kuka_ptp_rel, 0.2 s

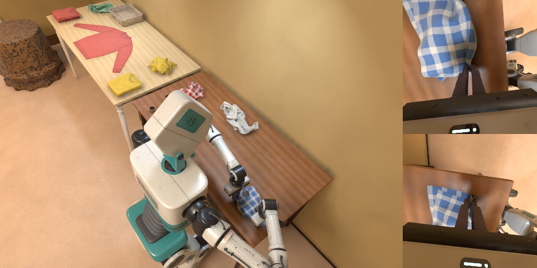R joints 72 79 -87 127 -102 75 141, 351 -312 796, 7 7 -99, -100 3 -7, 8. L joints 87 -10 -101 86 -96 77 3, 355 -136 796, 7 -3 -100, -99 8 -7, 9. Torso joints 306. Base. Camera -229 -516 2118, 41 49 -77, 79 -61 3

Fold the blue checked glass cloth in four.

R: PTP_REL {A1 -0.01, A2 0.07, A3 0.00, A4 0.03, A5 0.00, A6 -0.04, A7 -0.03}
R: GRIP(7.7)
L: PTP_REL {A1 -0.03, A2 0.13, A3 -0.09, A4 0.27, A5 -0.28, A6 -0.28, A7 0.10}
L: GRIP(4.6)
